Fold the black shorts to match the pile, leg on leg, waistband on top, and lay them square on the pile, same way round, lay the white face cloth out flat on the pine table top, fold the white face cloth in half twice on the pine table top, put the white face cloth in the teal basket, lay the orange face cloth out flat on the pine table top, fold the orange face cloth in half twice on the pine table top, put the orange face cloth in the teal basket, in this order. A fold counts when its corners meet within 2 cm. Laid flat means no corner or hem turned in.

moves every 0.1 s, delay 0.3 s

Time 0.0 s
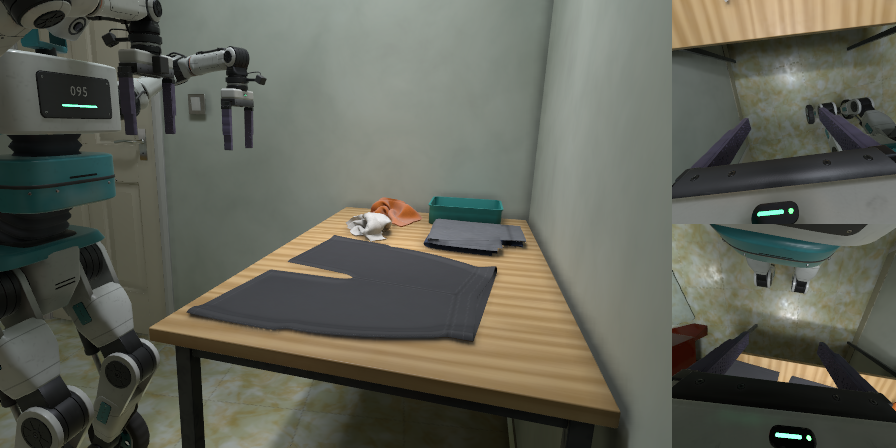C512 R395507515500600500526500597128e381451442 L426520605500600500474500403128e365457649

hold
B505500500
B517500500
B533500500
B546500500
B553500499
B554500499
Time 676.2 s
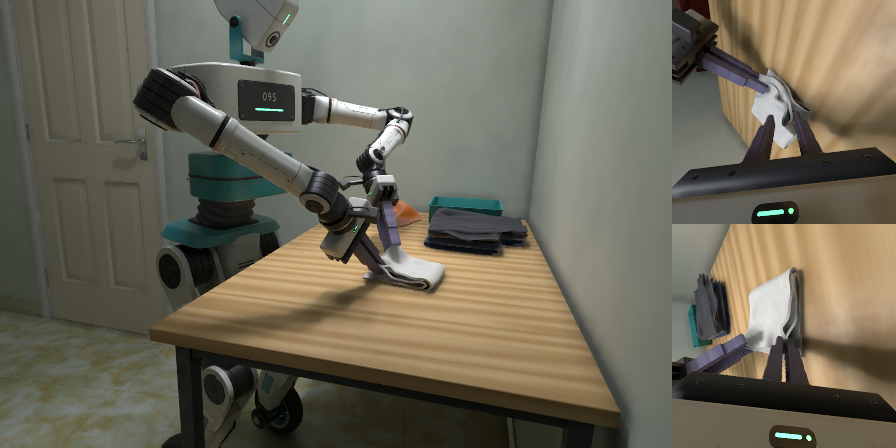C512 R527578488549571551451571449006e430491444 L536572508517572433482569570035e551497618

L498499509507500502500
R500500500 L499498503507500502506
L500496501508500502500
L500493500508500502504
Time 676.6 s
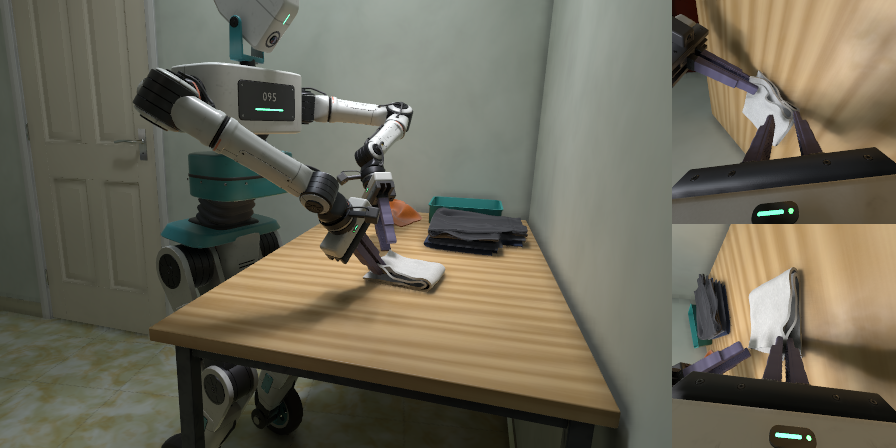C512 R527578488549571551451571449006e430491444 L535572514516578439481563576035e551493620

L499489499507500502500
L500487499507500502503
L500485499507500502500
L501485499506500502503
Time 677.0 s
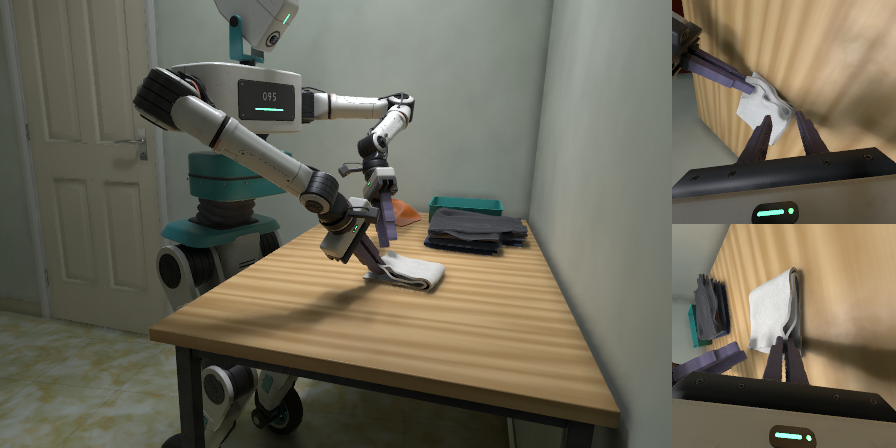C512 R527578488549571551451571449006e430491444 L534570515513585448479553582045e552486615

L500484498506500502500
L500484498506500502503
L500484498505500501500
L501485498504500501500e497486492
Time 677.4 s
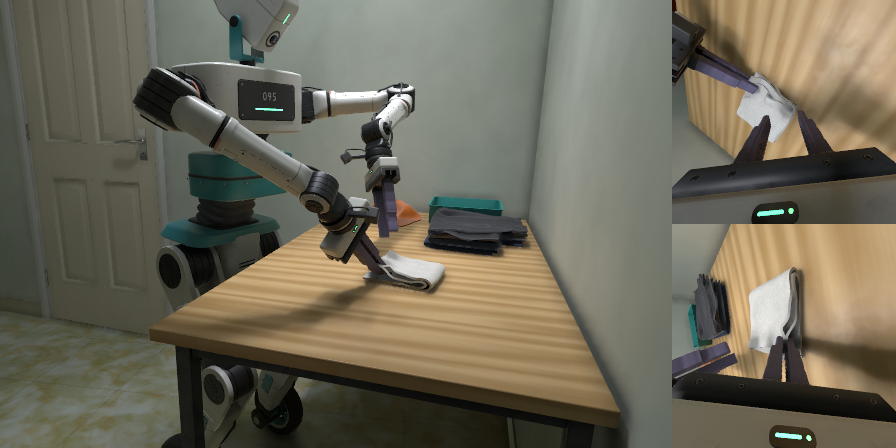C512 R527578488549571551451571449006e430491444 L534564515511590457478544587051e552479611

L501487498504500501500
L500490499503500501500
L500495499
hold
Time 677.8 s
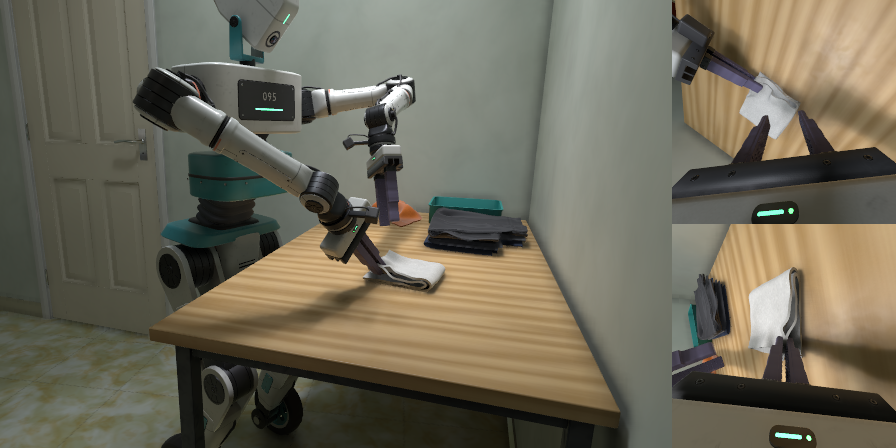C512 R527578488549571551451571449006e430491444 L534557514509593464477537590054e551474607

hold
L500500500
R500500500500500500511
hold
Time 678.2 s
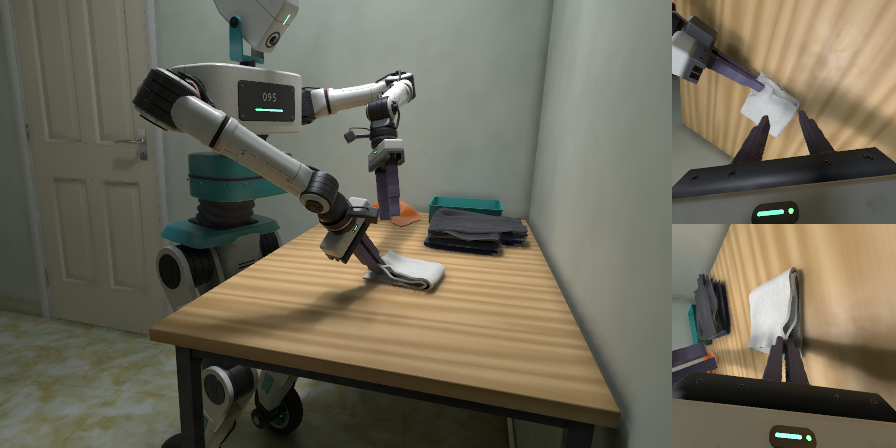C512 R527578488549571551451571449006e430491444 L535554514508594467477534591054e550472606

hold
hold
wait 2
R500500500500500500518
R501498502
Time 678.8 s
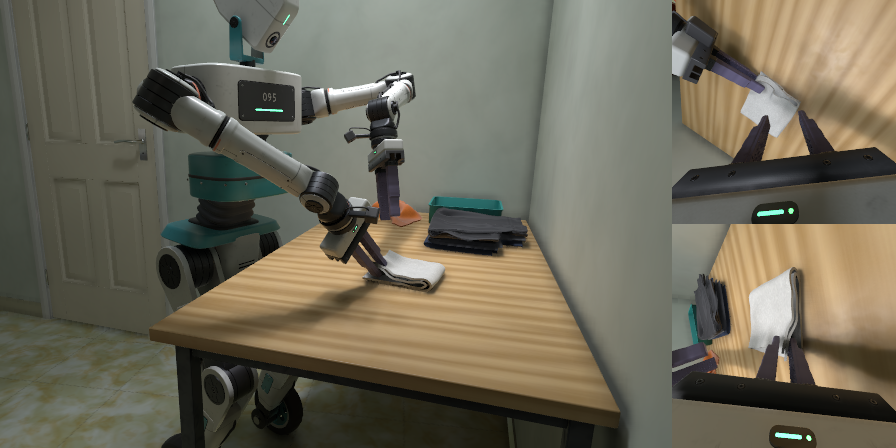C512 R527578488549571551451571449017e430491444 L535554514508594467477534591054e550472606

R502498503
R503497504
R503495504
R503496503
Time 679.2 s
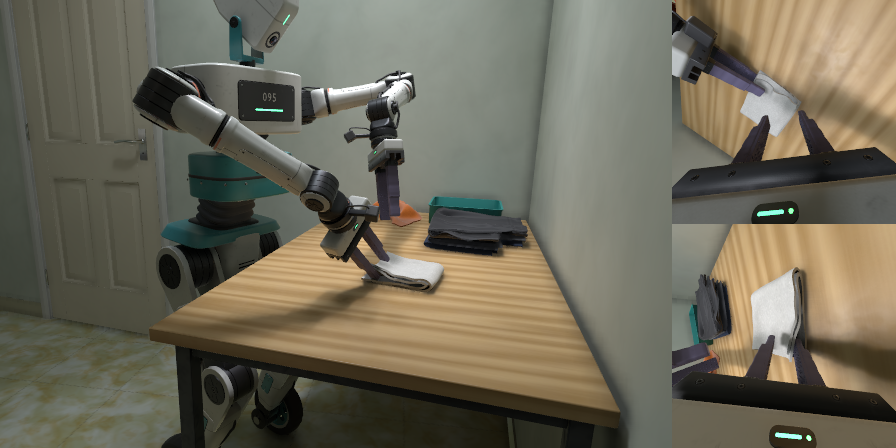C512 R527577488549571551451571449035e430490444 L535554514508594467477534591054e550472606

R502498502
R498499498499500501500
R494499494
R491499490498500502500
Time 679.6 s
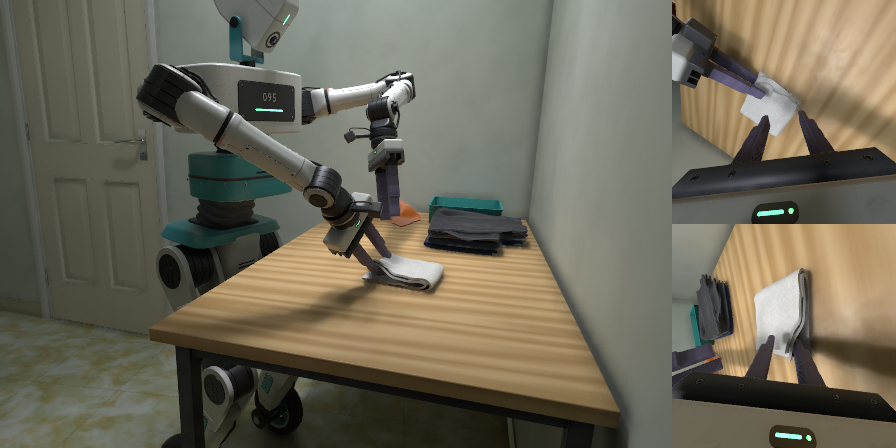C512 R528575490549571551451570449035e432489444 L535554514508594467477534591054e550472606

R488500487496500504500e497486499
R487500486495500504500e499482500
R489499487495500504506
R492496492495500505500
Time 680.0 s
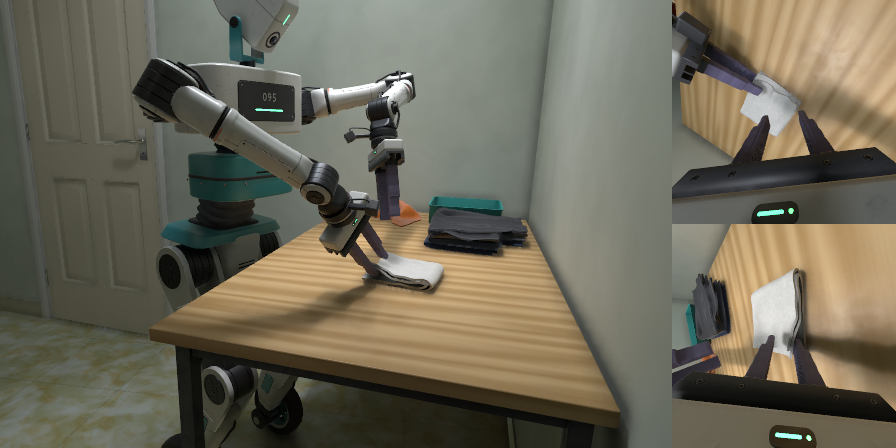C512 R525575487547573549449568447035e430487444 L535554514508594467477534591054e550472606

R496492496496500505511e505483504
R499487499497500504500e503487503
R500484501497500502515e501489502
R501482501498500501500
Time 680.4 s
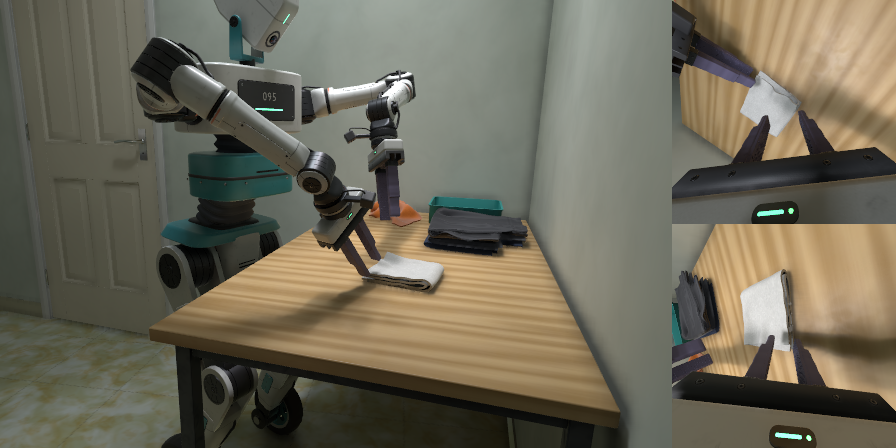C512 R521574482542580543445560442035e430479444 L535554514508594467477534591054e550472606

R501483501499500502503
R501483501
R501483501499499501500e497495500
R501486501e496497499
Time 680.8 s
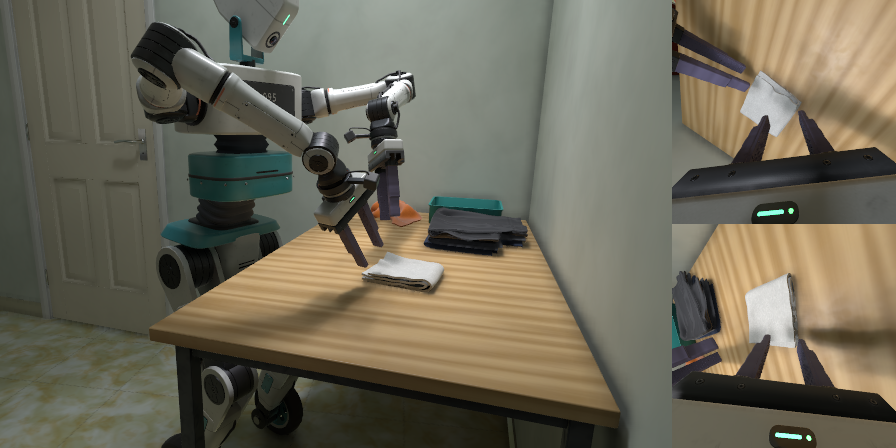C512 R521567482539583540443556441053e431473445 L535554514508594467477534591054e550472606

R501490501499500501500e500495501
hold
R500499501500500500503
hold
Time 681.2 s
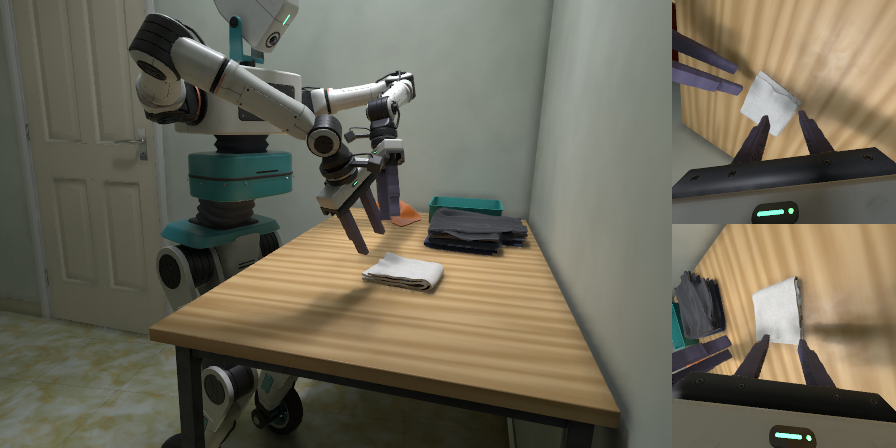C512 R522560483538584540442555440053e430470445 L535554514508594466477534591054e550472606

hold
hold
R500500500500500500503
hold
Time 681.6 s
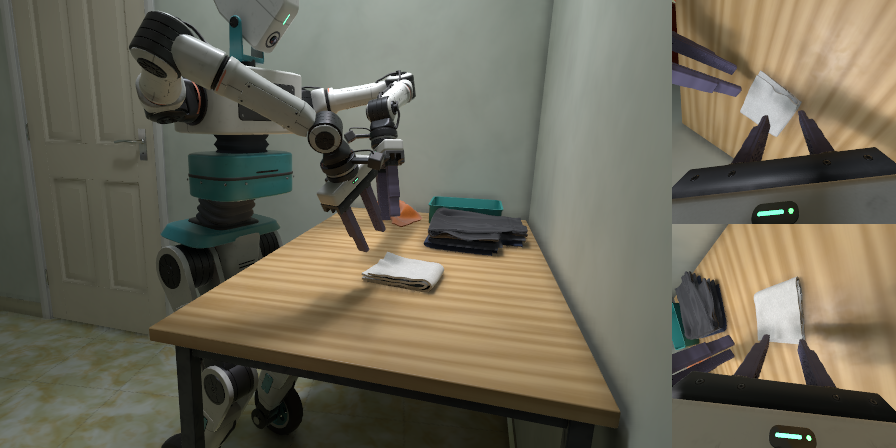C512 R522559483538584539442554439053e430469445 L535554514508594467477534591054e550472606

hold
R502503500500500500460 L501504498499500499460
R504506502500500500460 L501509496498500499500
R506510503500500500479 L501514494497500499500
R507512504 L502515492496500499500
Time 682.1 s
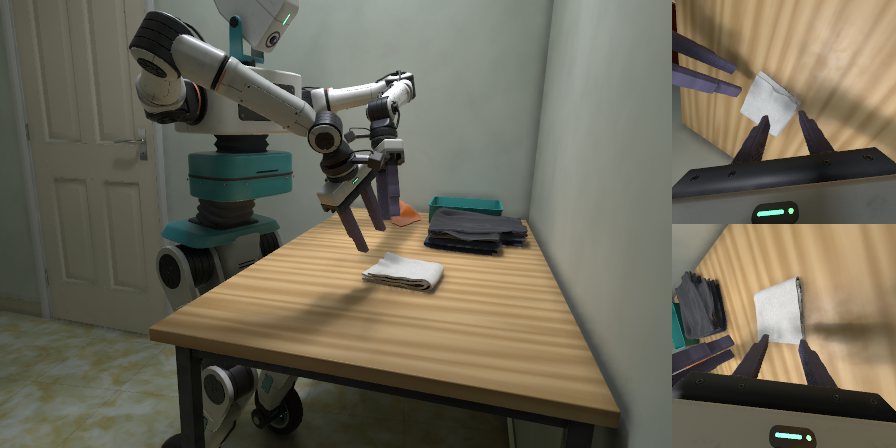C512 R522559483538584539442554439046e430469445 L535554514508594466477535591054e550472606

R507513504 L502517492496500499500
R508513504 L502517492496500499500
R507513504 L502518492495500499500
R507512504 L503517492495500499500
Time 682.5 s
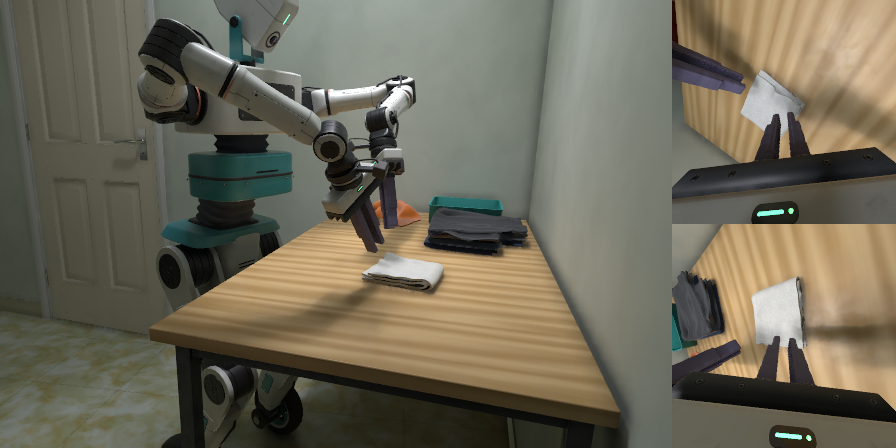C512 R524564484538584539442554439016e433472446 L535560511510592462477539589014e551475605

R506510503 L502513494496500499500
R505508502 L501510496497500499500
R502508502 L500510498
R501509501 L500510500
